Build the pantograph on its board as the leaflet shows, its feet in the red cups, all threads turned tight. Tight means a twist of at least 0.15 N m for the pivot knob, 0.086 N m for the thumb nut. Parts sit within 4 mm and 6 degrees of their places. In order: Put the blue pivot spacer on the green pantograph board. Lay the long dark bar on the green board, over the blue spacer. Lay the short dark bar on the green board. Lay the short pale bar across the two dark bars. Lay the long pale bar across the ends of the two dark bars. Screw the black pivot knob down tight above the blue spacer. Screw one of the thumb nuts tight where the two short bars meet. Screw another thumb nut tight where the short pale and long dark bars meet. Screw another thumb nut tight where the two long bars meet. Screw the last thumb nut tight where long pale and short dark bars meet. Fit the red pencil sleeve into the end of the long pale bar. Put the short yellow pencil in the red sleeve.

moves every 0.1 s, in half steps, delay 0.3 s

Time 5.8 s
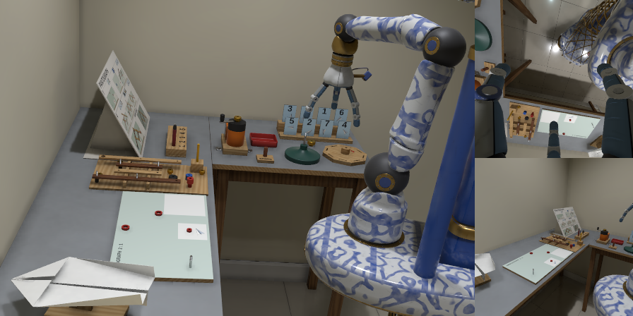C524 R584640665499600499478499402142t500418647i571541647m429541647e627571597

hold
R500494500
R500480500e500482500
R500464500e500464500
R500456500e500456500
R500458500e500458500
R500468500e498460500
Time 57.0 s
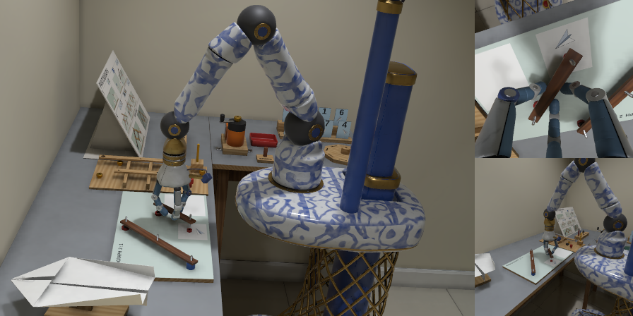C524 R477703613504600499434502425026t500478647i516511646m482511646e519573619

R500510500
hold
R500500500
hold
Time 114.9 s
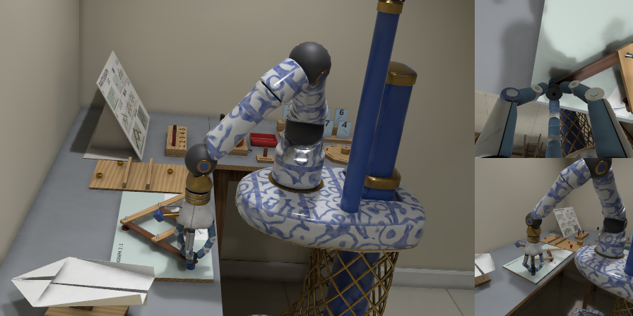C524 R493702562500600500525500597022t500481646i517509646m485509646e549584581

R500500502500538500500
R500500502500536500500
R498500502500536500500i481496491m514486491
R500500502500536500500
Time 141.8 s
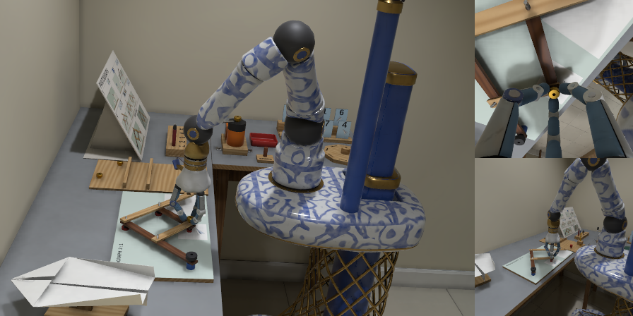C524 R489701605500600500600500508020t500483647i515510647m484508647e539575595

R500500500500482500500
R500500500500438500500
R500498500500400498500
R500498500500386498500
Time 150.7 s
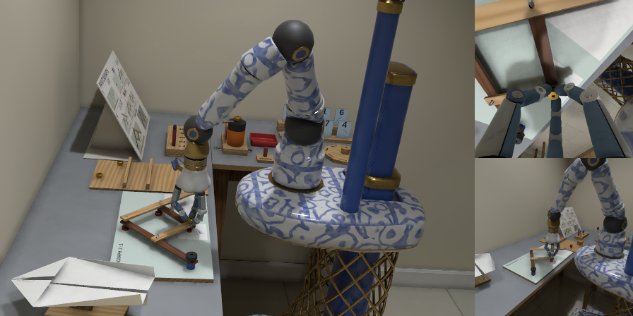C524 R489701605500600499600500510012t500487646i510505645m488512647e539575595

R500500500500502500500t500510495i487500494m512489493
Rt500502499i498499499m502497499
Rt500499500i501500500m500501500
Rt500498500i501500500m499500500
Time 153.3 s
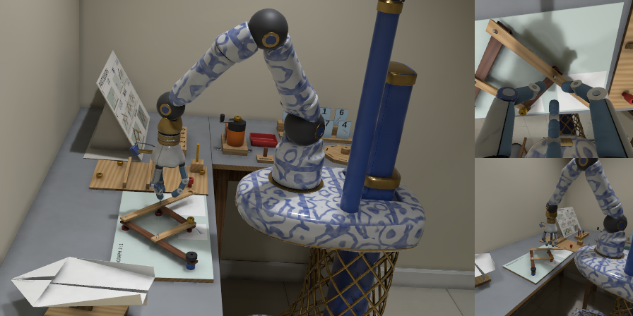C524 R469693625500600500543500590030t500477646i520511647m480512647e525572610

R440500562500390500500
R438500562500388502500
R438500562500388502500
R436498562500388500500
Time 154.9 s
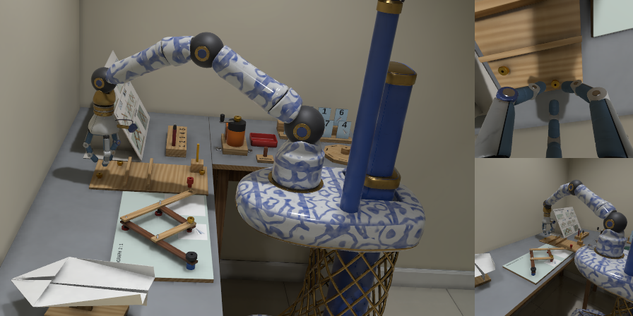C524 R417696675500600500440500420030t500477646i520511647m480512647e489601658

hold
hold
R494512498
R490526497
R490536497
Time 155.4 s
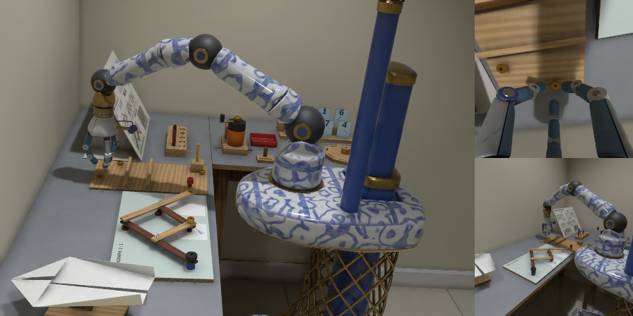C524 R417698675500600500443500418030t500477646i520511647m480512647e488602658

R492538497
R494532498
R498526498
R502514500500500502500
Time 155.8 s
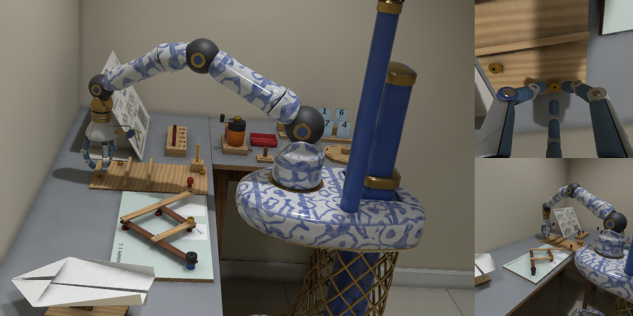C524 R415702675500600500443500418030t500477646i520511647m480512647e486606658

hold
hold
Rt500502500i498499500m502498500
Rt500505500i496498500m504497500
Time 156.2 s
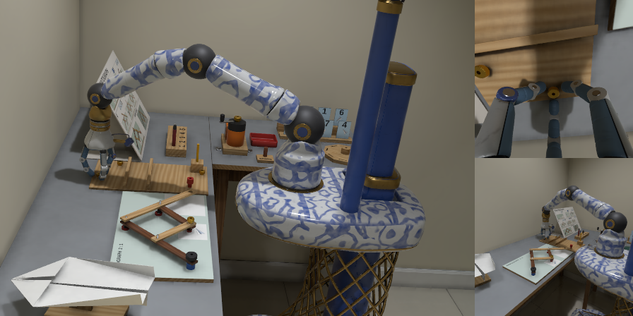C524 R415708674500600500443500418030t500477646i520511647m480512647e485609658

R500500500i496498500
Rt500505500i495498500m504498500
Rt500505500i495498500m504498500
Rt500505500i496498500m504498500
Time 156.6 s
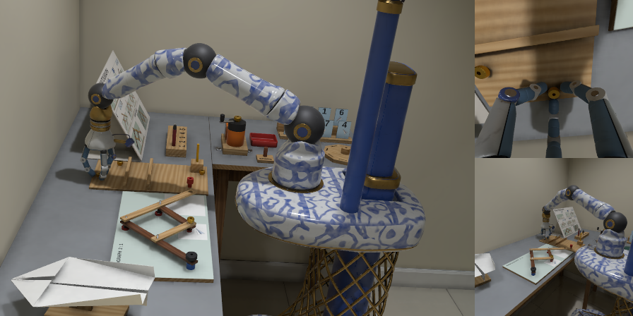C524 R415708674499600499443499418025t500480646i518510647m482510647e485608658

Rt500505500i495497500m504497500
Rt500502499i496497498m504498498
Rt500506497i491494495m509495495
Rt500510494i487492491m514492491
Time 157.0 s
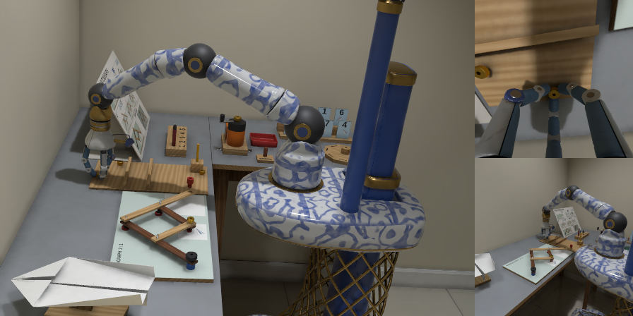C524 R415708674499600499443499418016t500485647i514508647m485509647e485609658

R500496500i487492492
R500482500m513493493
R500466500i487493493
R500454500
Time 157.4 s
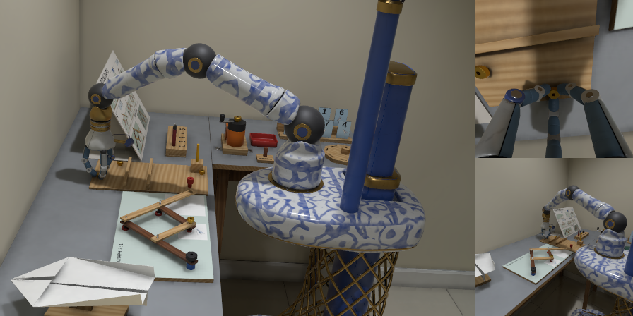C524 R415708674500600499443499418013t500486646i512507646m487507646e485609658

R500452500
R500466500
R500482500
hold
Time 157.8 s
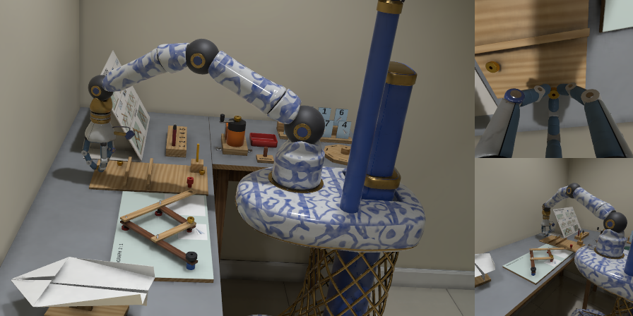C524 R415701674499600500443499418013t500486646i512507646m487507646e487605658

hold
hold
R502488496500492500500
R509476487500480500500
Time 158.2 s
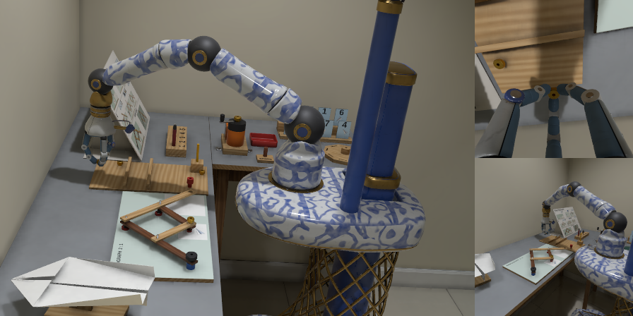C524 R415697674499600499443499418013t500486646i512507646m487507646e488603657

R525476460502462500500
R539482435502444500500
R548490419500432498500
R552496415500426498500
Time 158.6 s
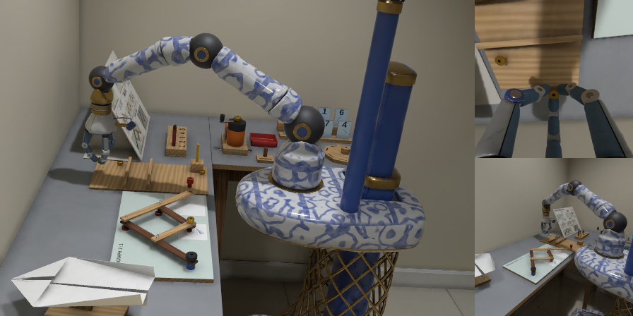C524 R416694672499600500452499412013t500486646i512507646m487507646e489601657

R550500413500422498500
R550498415500422498500
R548498421498422498500
R545500423498422500500
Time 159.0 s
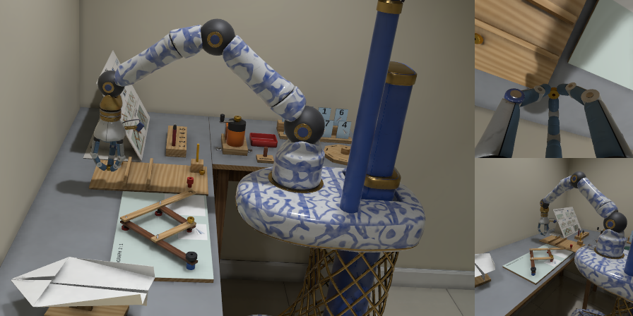C524 R427693655499600501502501400013t500486646i512507646m487507646e496590652

R545500423498422500500
R545500423500422498500
R545500423500422498500
R545498423500422500500
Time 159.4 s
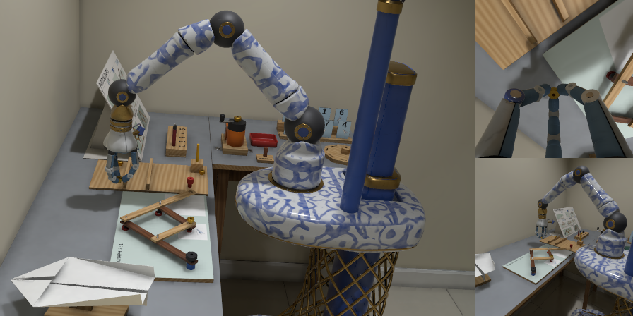C524 R437693638499600500557501418013t500486646i512507646m487507646e501583649

R545498425500422500500
R545500423500422498500
R546500421498422498500
R548500419498422498500
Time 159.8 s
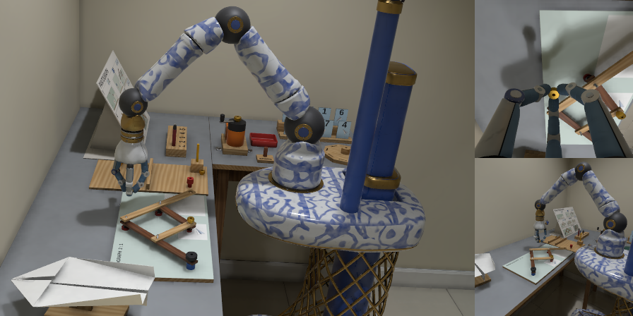C524 R447693621499600501593501464013t500486646i512507646m487507646e504579646

R550498417500424500500
R552500415500424500500e502498470
R552500415498428500500i488492493
R548500421498436498500
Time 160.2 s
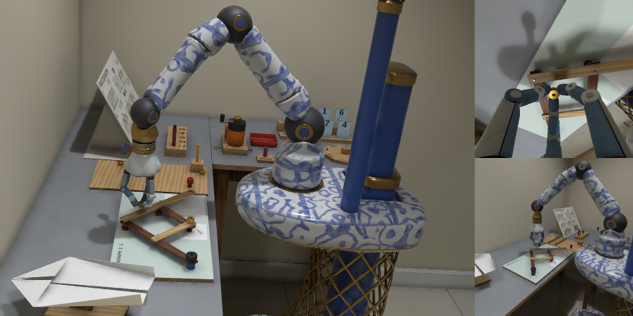C524 R457693604500600501597500523013t500486646i512507646m487507646e505578643

R536504440500452498500e482516493
R523506459500470500500e478520504
R511506481498486500500e481516511
R507504492498492500500e487510509
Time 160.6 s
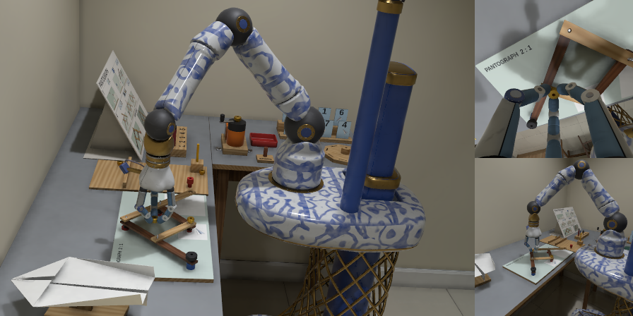C524 R468693586500600501573500568013t500486646i512507646m487507646e505579637

R502502498e494506506
R500502500
hold
hold
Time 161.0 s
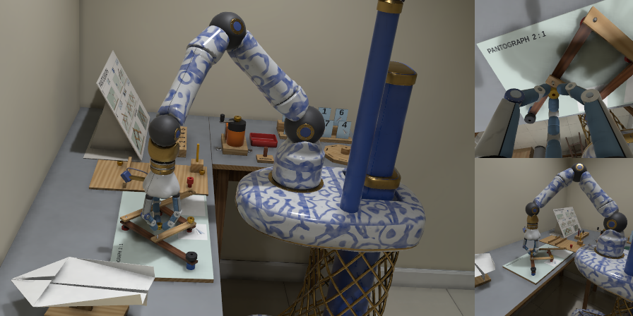C524 R470694582499600501565500576013t500486646i512507646m487507646e502582638

R498508500
R496516500
R496518500
R498516500
R500512500
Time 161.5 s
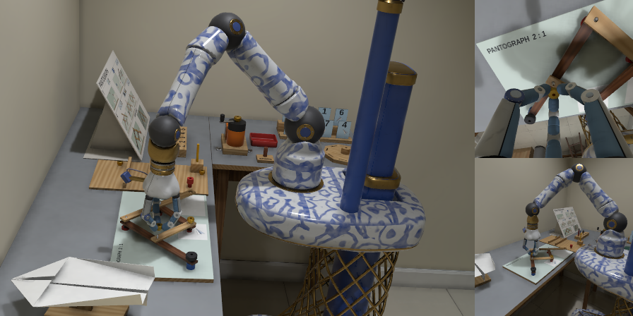C524 R470695582499600500565500576013t500486646i512507646m487507646e501583638

R500508500
hold
hold
hold
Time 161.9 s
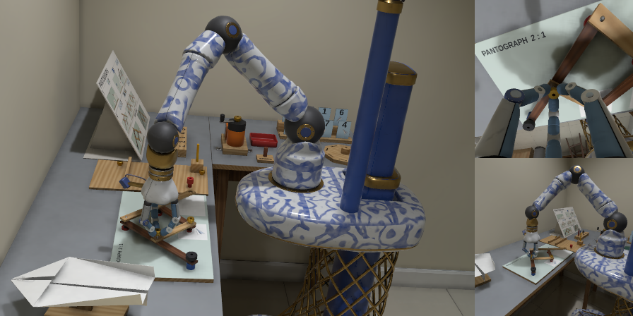C524 R469699582500600500565500576013t500486646i512507646m487507646e499584637

R500506500
R500510500
hold
hold
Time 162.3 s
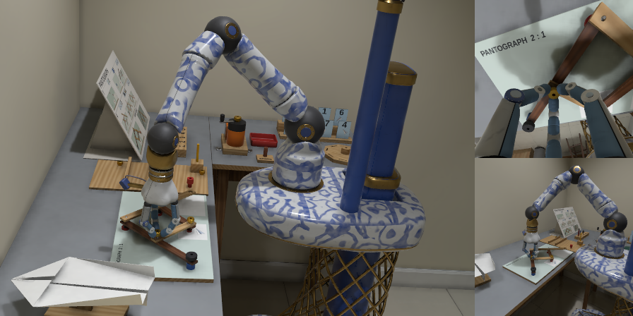C524 R469699582499600500565500576013t500486646i512507646m487507646e499585637

R500502500502546500500
R500502502502590500500
R500502502500608500500
R500502502500610500500
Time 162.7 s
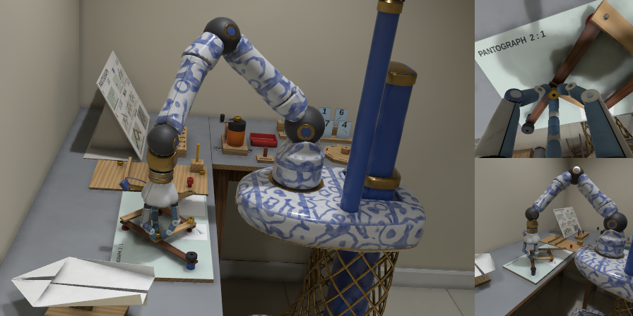C524 R469700582500600500568500573013t500486646i512507646m487508646e498585637

R500502502500612500500
R500502502500612500500
R500502502500612500500m512492493
R500502502500610500500
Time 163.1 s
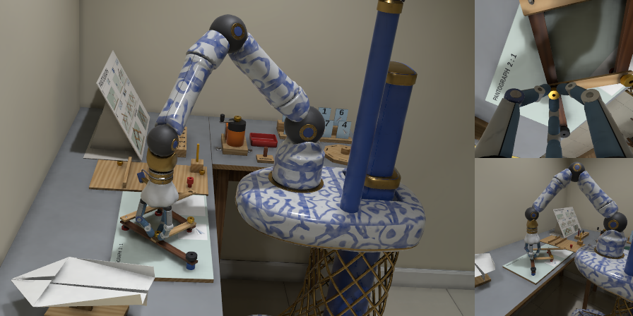C524 R469700582500600501600500503013t500486646i512507646m487508646e502582631

R502502502502610502500
R502502502502612500500
R500502502500612500500
R500502502500610500500
